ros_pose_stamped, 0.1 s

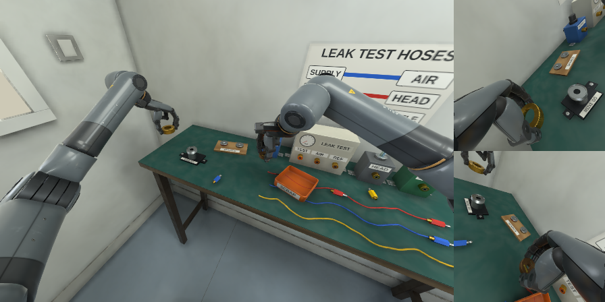R 549 -113 110, 0 1 -100, 99 14 0, 30, tips 17 24 123, 26 70 124, 6 70 124, -14 43 56. L 714 268 114, 1 -1 -100, -79 62 -1, 46, tips 16 -14 124, 26 -75 125, 6 -76 125, -14 -43 57. Base. Head 2 36. Camera 138 3 417, 81 2 -59, 3 -100 0
right_pose: {position: {x: 0.5491, y: -0.1128, z: 0.1097}, orientation: {x: -0.654, y: -0.757, z: -0.005, w: 0.003}}
right_gripper: {position: 0.0298}
right_thumb: {thumb_x: 0.0174, thumb_y: 0.0239, thumb_z: 0.1233}
right_index: {index_x: 0.0256, index_y: 0.0701, index_z: 0.1244}
right_middle: {middle_x: 0.0056, middle_y: 0.0704, middle_z: 0.1242}
right_ring: {ring_x: -0.0136, ring_y: 0.0432, ring_z: 0.0562}
left_pose: {position: {x: 0.7142, y: 0.2684, z: 0.1141}, orientation: {x: -0.437, y: 0.899, z: -0.006, w: 0.001}}
left_gripper: {position: 0.0456}
left_thumb: {thumb_x: 0.0157, thumb_y: -0.0137, thumb_z: 0.1236}
left_index: {index_x: 0.0261, index_y: -0.0755, index_z: 0.1249}
left_middle: {middle_x: 0.0056, middle_y: -0.0761, middle_z: 0.1250}
left_ring: {ring_x: -0.0135, ring_y: -0.0428, ring_z: 0.0566}
base: {forward: 0.0000, left: 0.0000, turn_left: 0.000}
head: {pan: 0.028, tilt: 0.627}

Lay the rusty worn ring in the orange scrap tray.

right_pose: {position: {x: 0.5305, y: -0.1649, z: 0.1097}, orientation: {x: -0.658, y: -0.753, z: -0.005, w: 0.003}}
right_gripper: {position: 0.0152}
right_thumb: {thumb_x: 0.0192, thumb_y: 0.0400, thumb_z: 0.1192}
right_index: {index_x: 0.0249, index_y: 0.0611, index_z: 0.1230}
right_middle: {middle_x: 0.0056, middle_y: 0.0628, middle_z: 0.1216}
right_ring: {ring_x: -0.0134, ring_y: 0.0428, ring_z: 0.0566}
left_pose: {position: {x: 0.7139, y: 0.2684, z: 0.1149}, orientation: {x: -0.437, y: 0.899, z: -0.005, w: 0.002}}
left_gripper: {position: 0.0304}
left_thumb: {thumb_x: 0.0188, thumb_y: -0.0387, thumb_z: 0.1196}
left_index: {index_x: 0.0251, index_y: -0.0645, index_z: 0.1229}
left_middle: {middle_x: 0.0056, middle_y: -0.0639, middle_z: 0.1219}
left_ring: {ring_x: -0.0135, ring_y: -0.0428, ring_z: 0.0567}
head: {pan: 0.029, tilt: 0.624}
